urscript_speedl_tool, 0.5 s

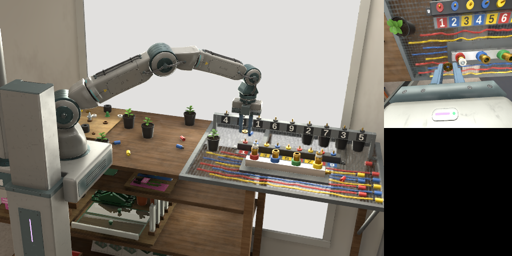R 233 804 1833, -1 100 -1, 97 0 -24, 23. Base. Camera 962, 1 40 92, 100 -3 0

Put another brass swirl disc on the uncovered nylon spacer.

speedl(in_tool([-0.024, 0.073, 0.034, 0.00, 0.00, 0.00]), a=5)
rq_move(216)
set_base([0.000, 0.000, 0.000])
